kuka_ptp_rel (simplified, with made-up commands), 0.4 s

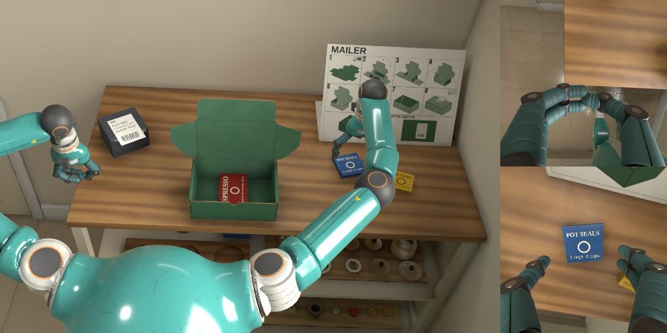R joints 114 78 -70 52 -86 96 -104, 630 -485 75, 4 2 -100, 26 -96 -1, 101, tips 0 -60 146, 12 59 147, -12 59 147. L joints 140 97 -80 129 -69 92 -25, 416 253 149, 14 -1 -99, 1 -100 1, 0, tips 0 6 129, 12 -3 130, -12 -3 130. Torso joints 300. Base. Camera -504 -154 1234, 67 -2 -74, 2 -100 4

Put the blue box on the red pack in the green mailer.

R: PTP_REL {A1 -0.66, A2 -0.32, A3 -0.09, A4 -0.41, A5 -0.02, A6 -0.71, A7 -0.46}
R: GRIP(101.9)
L: PTP_REL {A1 -0.04, A2 0.04, A3 -0.02, A4 -0.03, A5 -0.02, A6 -0.03, A7 -0.08}
